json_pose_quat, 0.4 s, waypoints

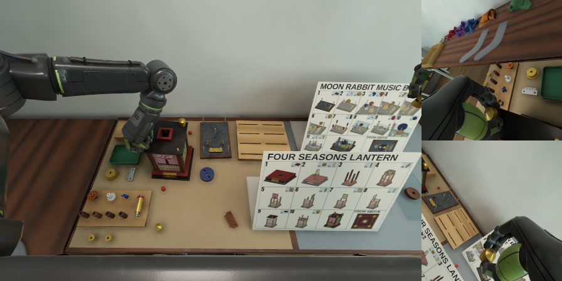R 353 -397 455, 0 0 -100, 92 40 0, 18, tips 16 28 124, 24 61 125, 6 61 125, -10 43 56, -22 42 51. L 411 204 211, 0 -2 -100, 67 -74 1, 14, tips 17 -32 124, 24 -59 125, 7 -64 126, -10 -43 56, -22 -42 51. Base. Head 0 55. Camera 96 -2 680, 57 0 -82, 0 -100 0
{"right": {"position": [0.353, -0.397, 0.455], "rotation": [0.000, 0.546, 0.838, 0.001], "gripper": 0.018, "thumb": [0.016, 0.028, 0.124], "index": [0.024, 0.061, 0.125], "middle": [0.006, 0.061, 0.125], "ring": [-0.010, 0.043, 0.056], "little": [-0.022, 0.042, 0.051]}, "left": {"position": [0.411, 0.204, 0.211], "rotation": [0.008, 0.932, 0.362, -0.005], "gripper": 0.014, "thumb": [0.017, -0.032, 0.124], "index": [0.024, -0.059, 0.125], "middle": [0.007, -0.064, 0.126], "ring": [-0.010, -0.043, 0.056], "little": [-0.022, -0.042, 0.051]}, "base": [0.000, 0.000, 0.000], "head": [0.001, 0.960]}

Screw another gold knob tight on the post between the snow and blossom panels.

{"right": {"position": [0.352, -0.396, 0.455], "gripper": 0.003, "thumb": [0.017, 0.040, 0.121], "index": [0.023, 0.056, 0.124], "middle": [0.006, 0.055, 0.123], "little": [-0.021, 0.041, 0.052]}, "left": {"position": [0.410, 0.204, 0.213], "rotation": [0.003, 0.939, 0.345, -0.002], "gripper": 0.030, "thumb": [0.016, -0.022, 0.124], "index": [0.024, -0.071, 0.126], "middle": [0.007, -0.072, 0.126], "ring": [-0.010, -0.042, 0.058], "little": [-0.021, -0.041, 0.052]}, "head": [-0.002, 0.958]}
